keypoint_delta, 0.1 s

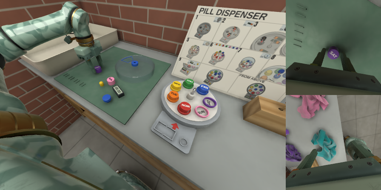R 543 112 -195, 0 100 0, -52 0 -85, 110. L -245 297 442, 0 100 0, 40 0 92, 49. Base. Head 32 50. Camera 330, 0 77 64, 100 0 0

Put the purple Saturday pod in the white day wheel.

R500500500 L500500500493499485507499516 B500500500
